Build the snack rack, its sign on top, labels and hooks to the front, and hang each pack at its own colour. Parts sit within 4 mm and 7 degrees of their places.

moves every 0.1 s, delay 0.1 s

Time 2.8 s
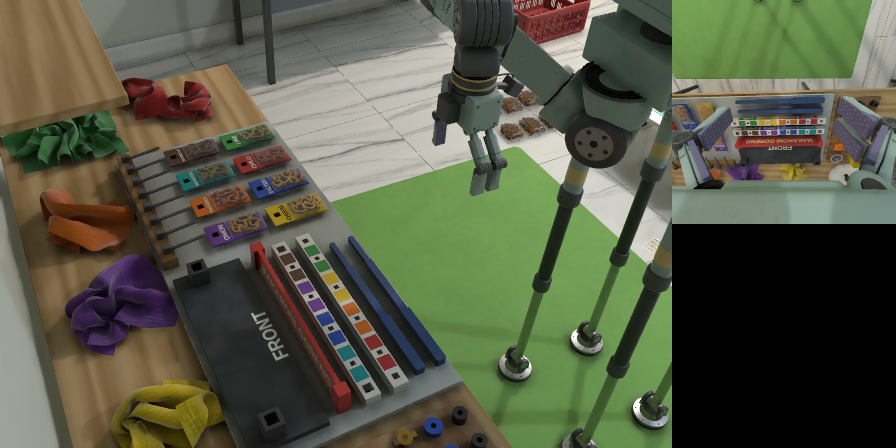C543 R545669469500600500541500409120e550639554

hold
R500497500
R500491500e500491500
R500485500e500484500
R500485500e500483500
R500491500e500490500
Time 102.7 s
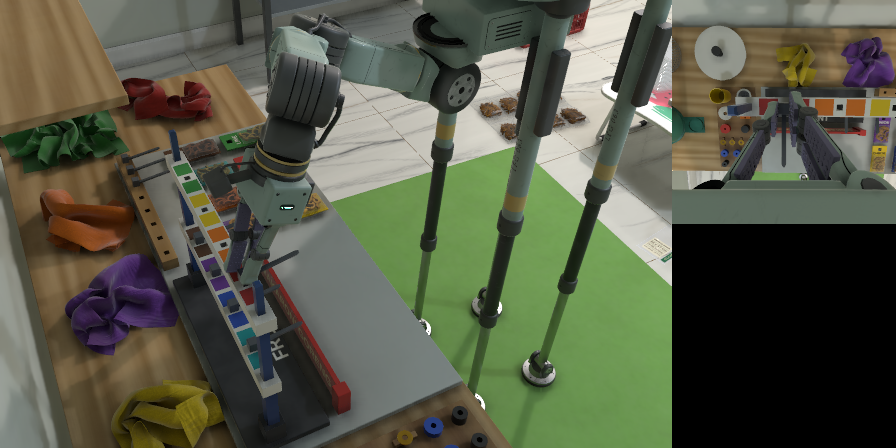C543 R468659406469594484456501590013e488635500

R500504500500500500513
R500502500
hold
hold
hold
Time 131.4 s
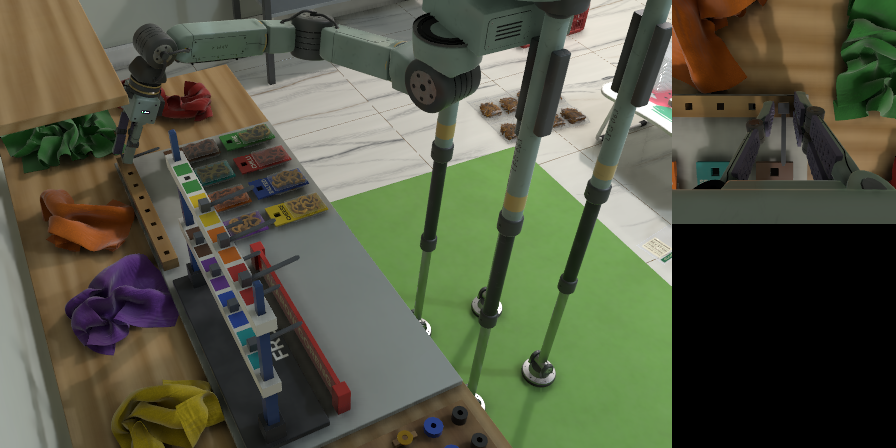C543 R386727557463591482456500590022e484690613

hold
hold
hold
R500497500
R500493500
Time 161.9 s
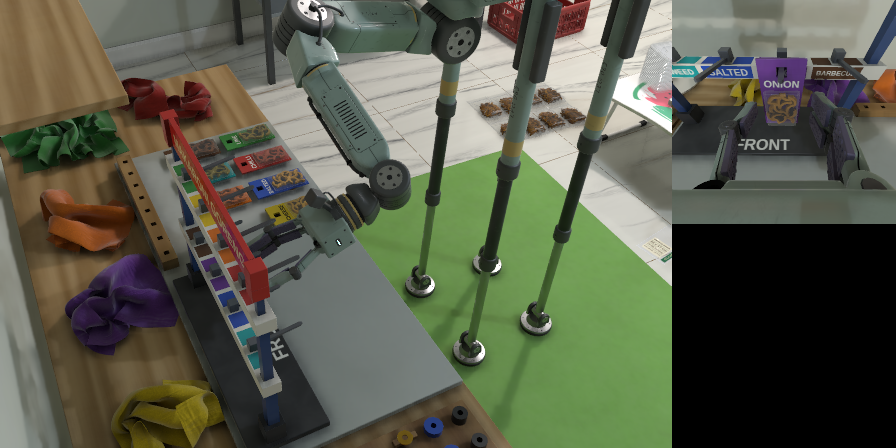C543 R468706453417537459456500590070e482653554

R509507531508500484500
R508508533508500483500
R507508533509500482500e490495530
R506508534509501482500e491496530
R506507534509501482500
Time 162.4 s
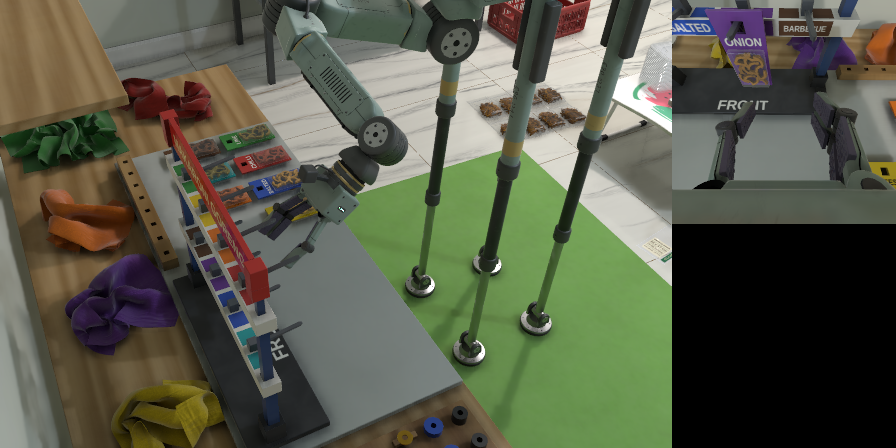C543 R473710470432565466456500590072e476650569

R505508533509500482500
R503508534509500482500
R502507535509500482500
R501507534509500482500
R501507533509500482500
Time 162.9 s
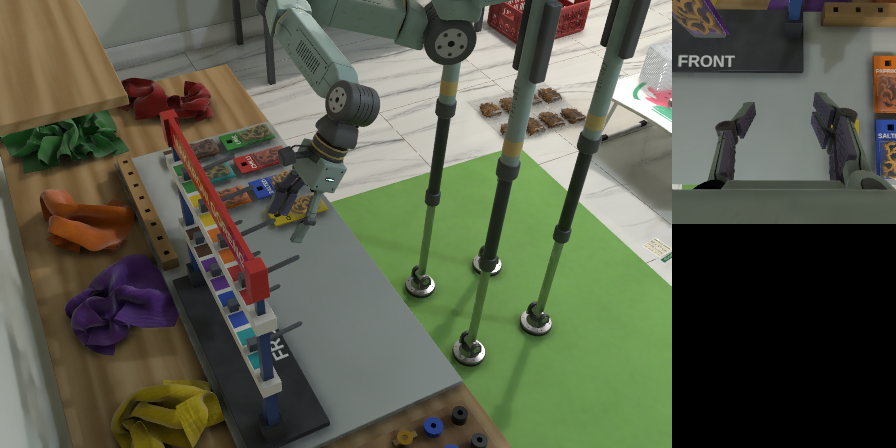C543 R476714489457588479456500590072e471652586

R500507532509500482500
R500507530509500482500
R500507528509501483500
R500507526509501483500
R500506524509500483500
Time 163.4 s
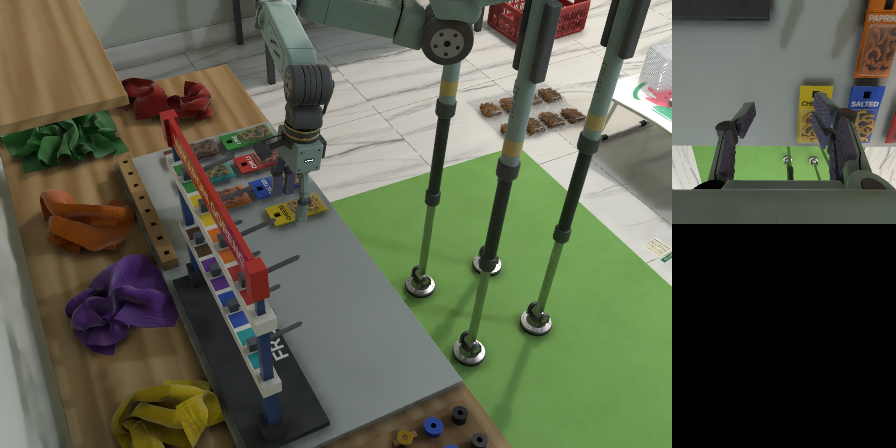C543 R476717506489599494456500590072e468658598

R500507523509500482500
R499507522509500483500
R499508519507500486500
R500508514506500489500
R500510508504500493500
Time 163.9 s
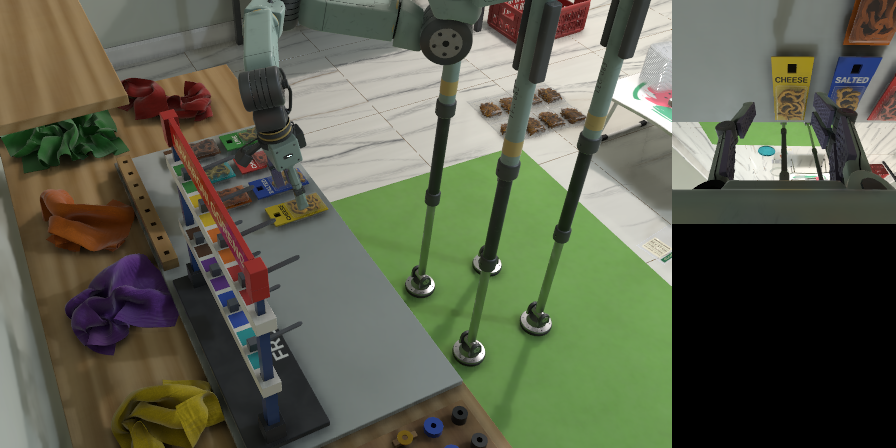C543 R476721518520598509456500590072e467665603

R500512504502500497500
R500510502
R500506500500500500500
hold
hold
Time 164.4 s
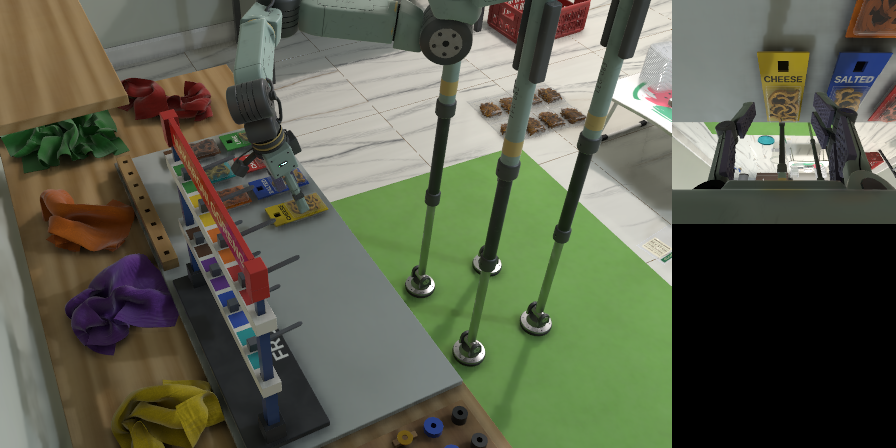C543 R476726521526596513456500590072e467669603

hold
R500504500
R500508499
R500512499
R500515500
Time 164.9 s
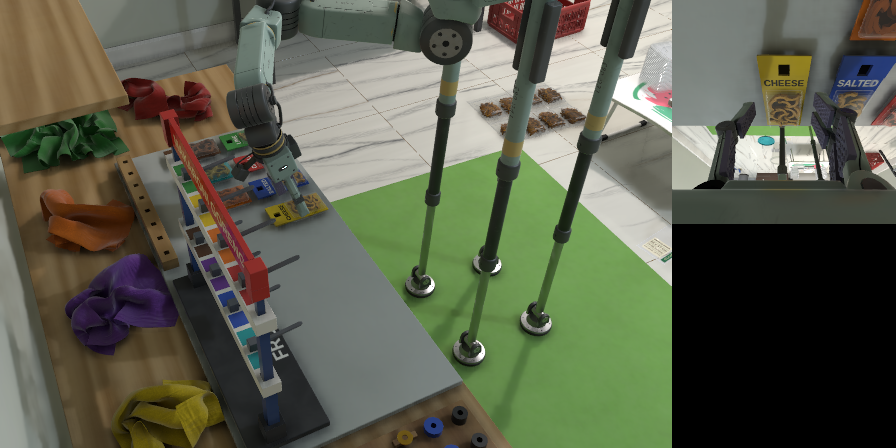C543 R476729520526596513456500590072e467670602

R500512500
R500508500500500500484
R500503500
hold
R500499500
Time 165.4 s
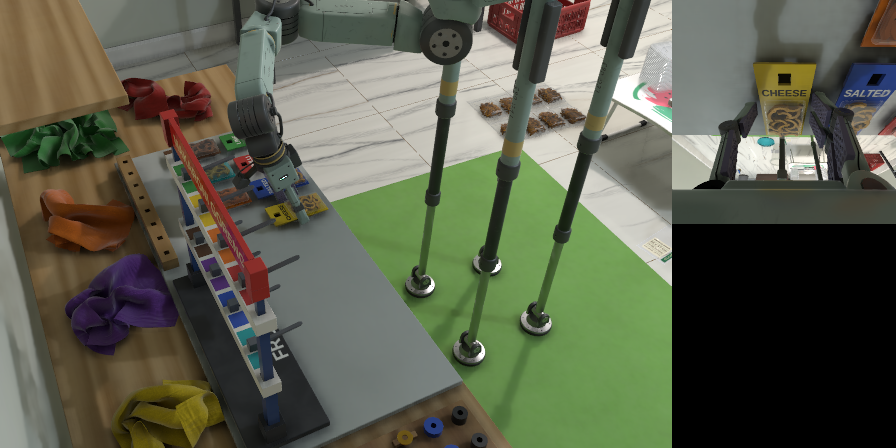C543 R476733520526596513456500590064e466673602

R500499500
hold
hold
R500496500
R500492500
R500486497499500502500
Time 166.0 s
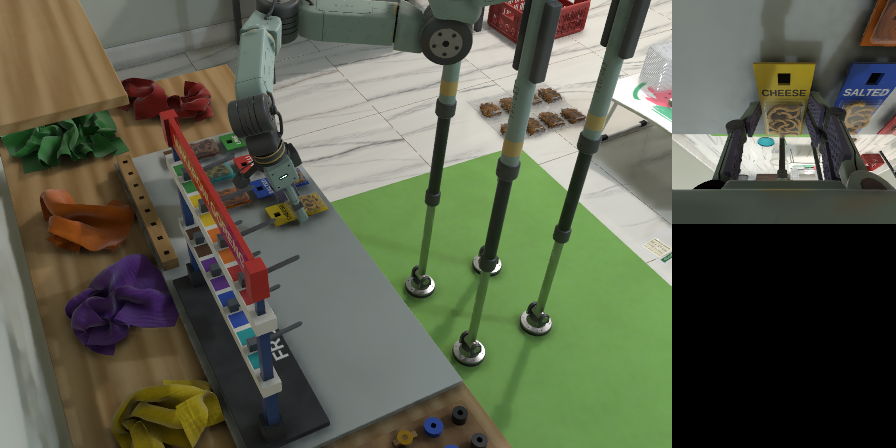C543 R476732520526596513456500590057e466672602

R500481492498500505500
R501478484495500509500
R500476478493500513500e502483492
R500475475493500516500
R500475474492500516500
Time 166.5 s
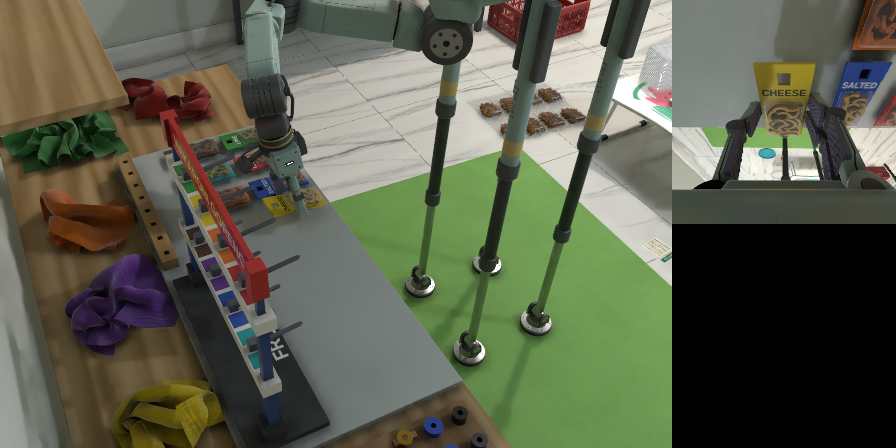C543 R476722514513599507456500590057e467665600

R501474472491500516500
R500474473492500516500
R500473472492500516500
R500473471492500516500
R500473470492500517500e507485481
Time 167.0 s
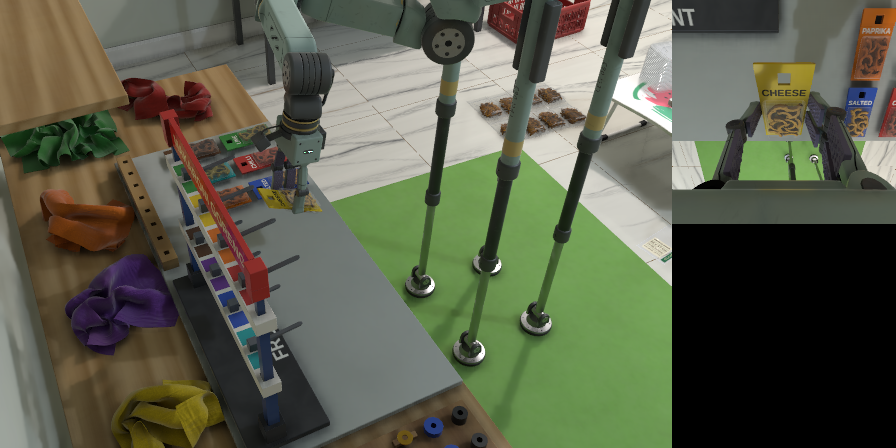C543 R476708499483598492456500590057e470652593

R500473470492500517500e504496478
R500473469492500516500e505495478
R500473469492499516500e506495477
R500473470492499516500e506498476
R500474470491500517500e508494477
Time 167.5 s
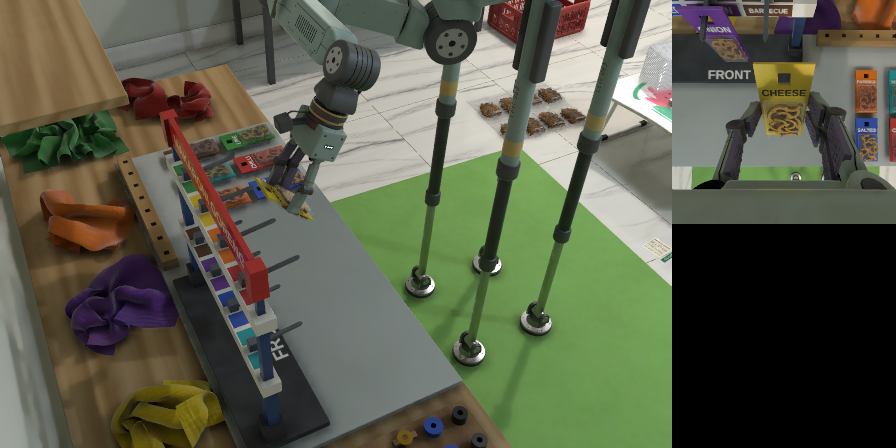C543 R476693482454586478456499590057e474647580

R500476472491500517500e509493478
R501477473492500517500e507501477
R501480475492500516500e507501479
R501483477492500516500
R501483479492500517500
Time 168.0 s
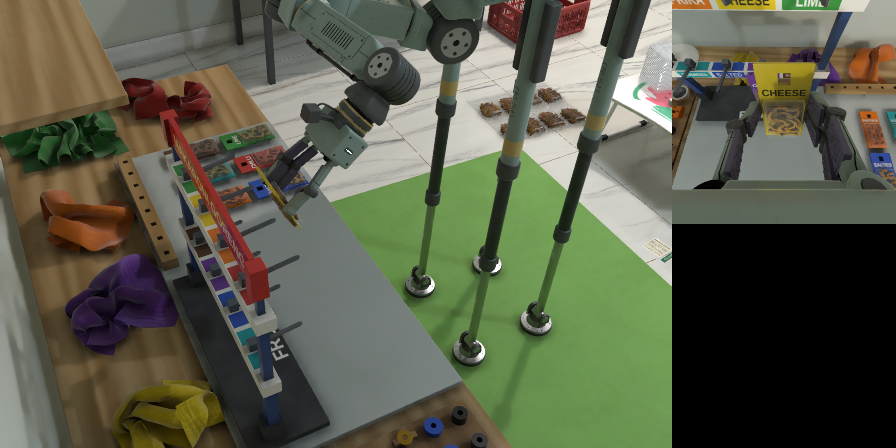C543 R476680467430563466456500590057e478646568

R501485480492500517500
R500488482492500514500
R499490484493499512500
R496494488496499508500
R493498492498500504500
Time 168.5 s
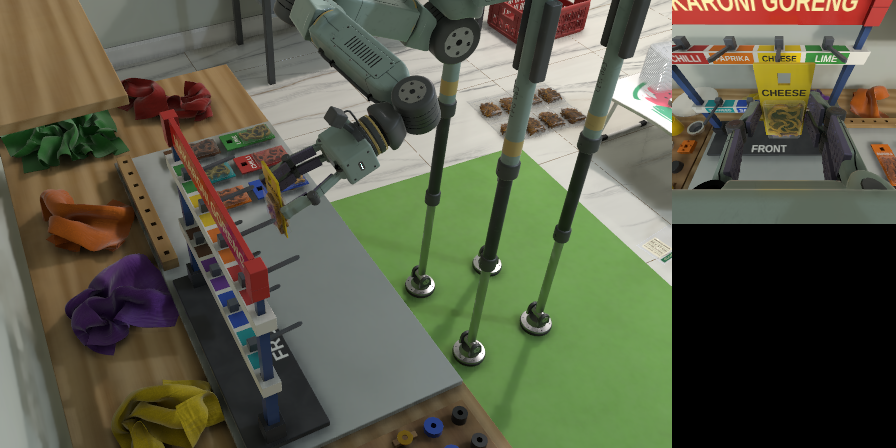C543 R476672456416536459456500590057e483642560

R493500496
R495501498
R497500499
hold
hold
